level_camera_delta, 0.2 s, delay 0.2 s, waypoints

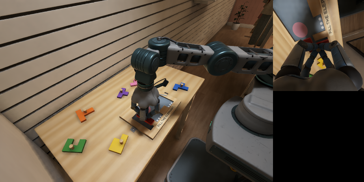R 23 466 366, 1 100 -1, -25 -1 -97, 9, tips 0 -14 156, 14 0 157, 0 14 157, -14 0 157. Camera 1302, -2 67 75, 100 3 0

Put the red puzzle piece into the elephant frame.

R498521497501499501491t500515491i474500483m500475484r525500485
